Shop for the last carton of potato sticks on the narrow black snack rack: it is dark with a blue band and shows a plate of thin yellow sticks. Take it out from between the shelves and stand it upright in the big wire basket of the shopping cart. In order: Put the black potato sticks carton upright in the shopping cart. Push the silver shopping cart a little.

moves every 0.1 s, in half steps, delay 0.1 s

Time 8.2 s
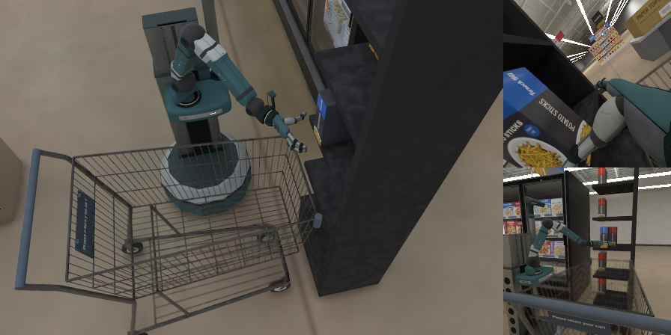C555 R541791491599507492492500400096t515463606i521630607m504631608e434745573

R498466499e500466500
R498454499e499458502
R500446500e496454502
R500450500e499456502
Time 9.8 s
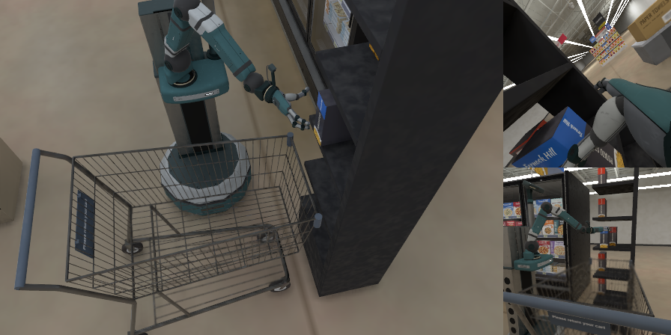C555 R541760491599507492492500400096t515463606i521630607m504631608e434713573

hold
hold
R517498510500496500500
R536498518500494500500
R546500519500492500500
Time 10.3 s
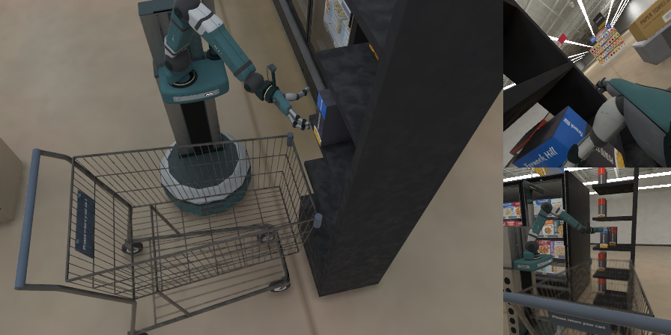C555 R543760492600507494494500400096t515463606i521630607m504631608e436714573

R547502515500494500500
R546498512500494500500
R544498511500494500500
R539500508500496500500
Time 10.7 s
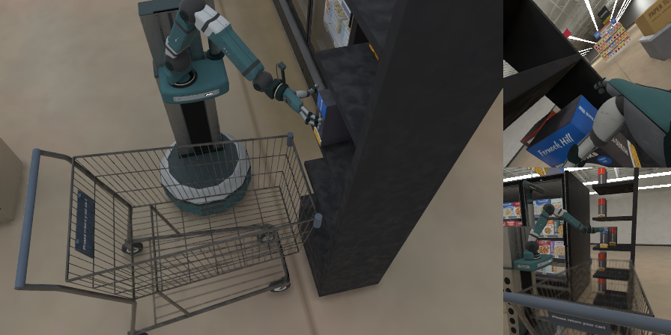C555 R553760495600507499499500400096t515463606i521630607m504631608e441716571

R533500507500496500500
R522498506
R514500503500498500500
hold
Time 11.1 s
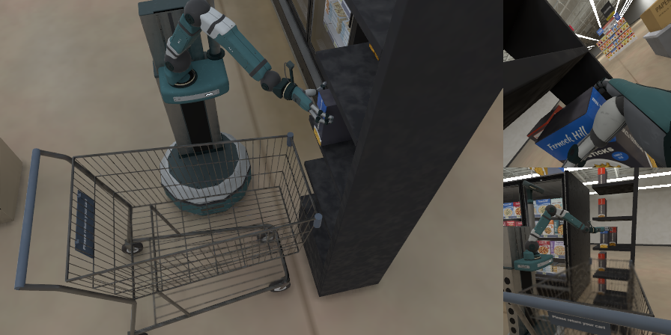C555 R560760497600507502502500400096t515463606i521630607m504631608e444718570

R502500501
hold
hold
Rt500504505i500494505m500495505
Rt500505505
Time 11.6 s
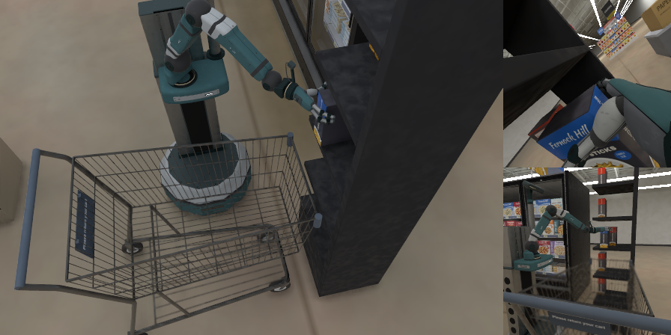C555 R560760497600507502502500400096t515465609i521627610m504628610e444718570

Ri500494505m500495505
Rt500504503i500495504m500494504
Rt500504502i500495504m500494504
Rt500504502i500495504m500494504
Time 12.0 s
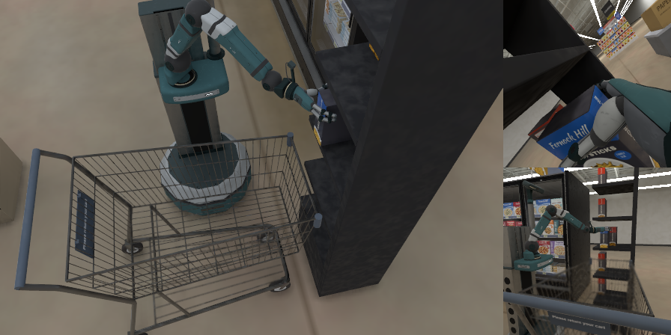C555 R560760497600507502502500400096t515469612i521621614m504622615e444718570

Rt500503502i500495504m500495504
Ri500494504m500495504
Rt500502501i500494504m500495503
Rt500502501i500499500m500495503
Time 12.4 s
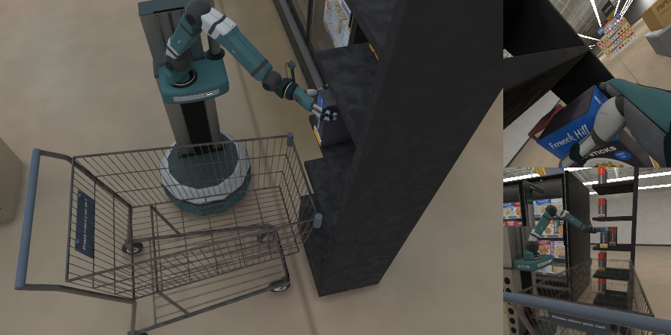C555 R560760497600507502502500400096t515474614i521615619m504615620e444718570

Rt500504502m500495503
Rt500504503i500501499m500495503
Rt500504503m500495503
Rt500504503m500495503
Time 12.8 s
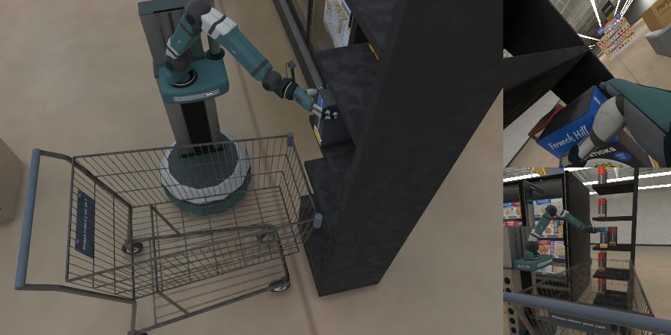C555 R560760497600507502502500400096t515478617i521616618m504610623e444718570

Rt500504503m500495502
Rt500504502m500495501
Rt500506503m500495500
Rt500507503m500495500
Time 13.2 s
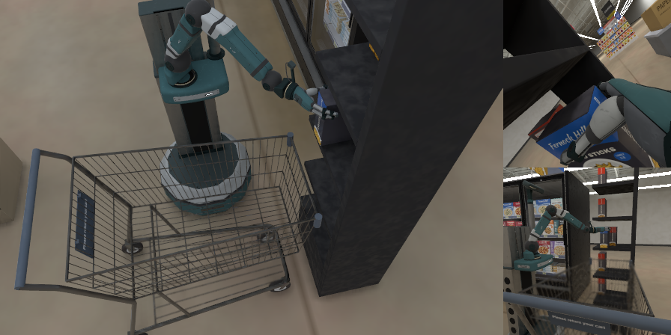C555 R560760497600507502502500400096t515483621i521616618m504603625e444718570

Rm500495500
Rt500504502m500495500
Rt500504502m500495500
Rm500495500
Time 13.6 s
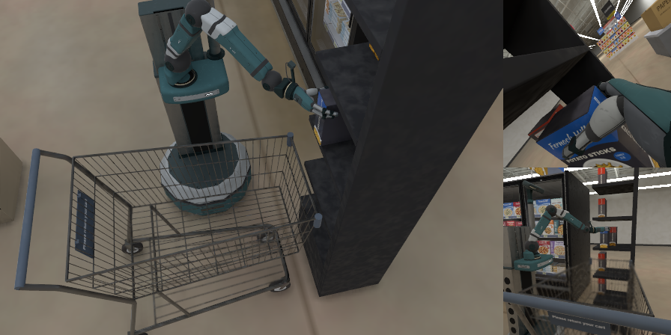C555 R560760497600507502502500400096t515489623i521616618m504597625e444718570

Rt500504501m500495500
Rt500505501m500495500
Rt500507501m500501500
Rm500501500
Rt500504500
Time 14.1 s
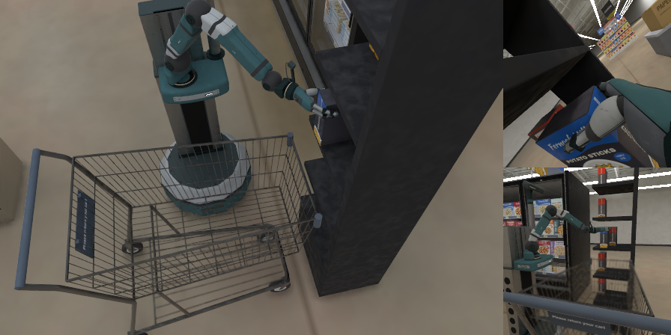C555 R560760497600507502502500400093t515497625i521616618m504596625e444718570

Rt500503500
hold
Rt500503500
hold
Rt500503500
Rt500509501i500494503m500496500
Rt501522500i500486505m500491500
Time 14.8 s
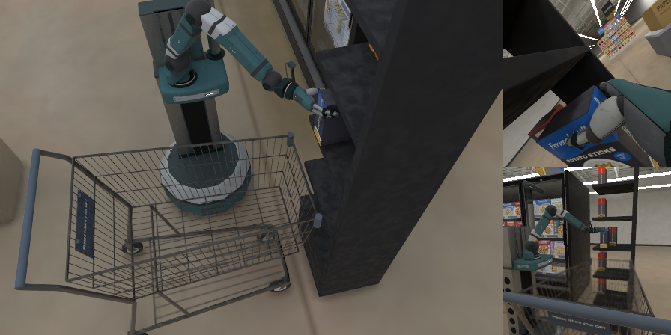C555 R560760497600507502502500400089t515501625i521615619m504595625e444718570

Rt501532498i500481505m500488499
hold
R501498498t502532497i500489503m500487499
R501496498t502532497i500493503
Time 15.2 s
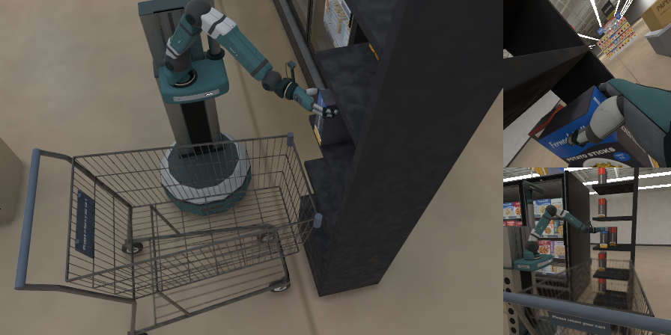C555 R560760497600507502502500400080t515504625i521604622m504594625e444718571

R498492499
R496476500
R490462497
R478462494498502499500
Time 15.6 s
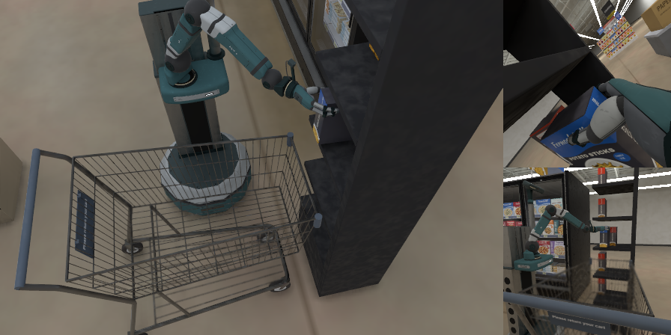C555 R560756497600507502502500400079t513505625i521604622m503594625e442717572

R469470494498504499500
R472482496
R480490498500502500500t505530497i499493502m502486499
R489496499
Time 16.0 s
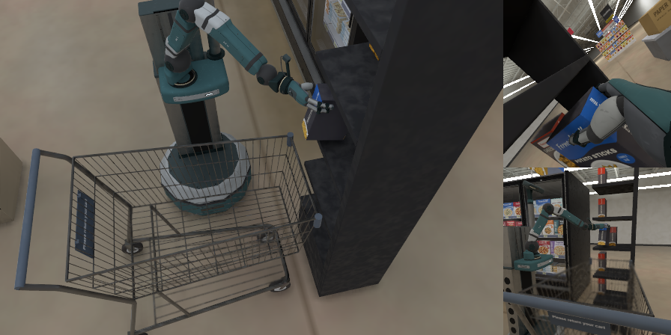C555 R554752496600507500500500400079t513505625i521604622m503594625e438715574

hold
R500498500501500498500t506530497i498494502
hold
hold
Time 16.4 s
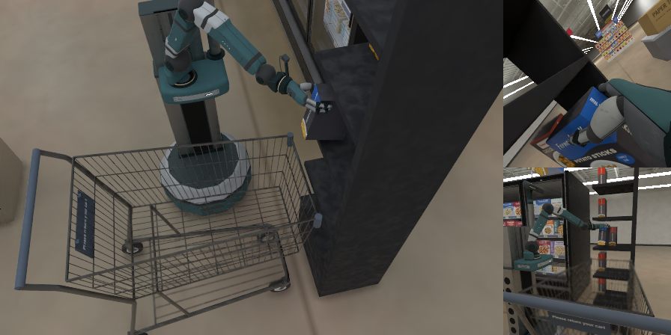C555 R554752496600507499499500400079t514505625i520605622m503594625e438714574

R497496501
hold
R485496498500502500500
R461496492500506500500
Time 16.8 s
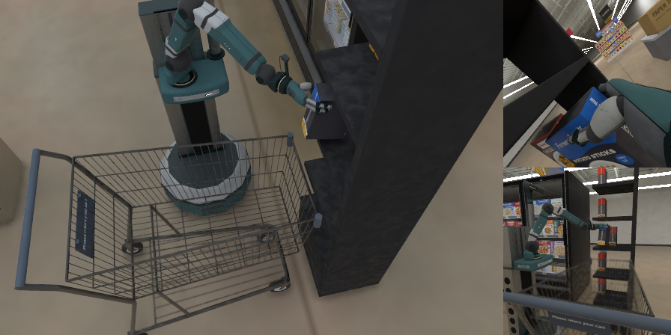C555 R553752495600507499499500400079t515505625i520605622m503594625e437714574

R433494485499510497500
R411492479499512497500t504530497i499494502
R401494476500514500500
R398496472500516500500
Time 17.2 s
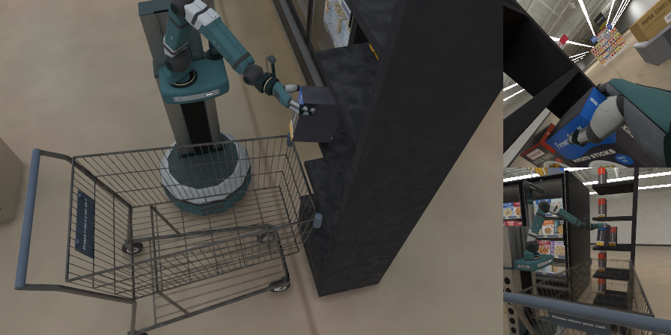C555 R535751491599506490490500400079t515505625i520606622m503594625e428710578

R400504466500518500500
R404516459500518500500
R409528453500518500500t503530497i500494502m502486500
R417540448500518500500
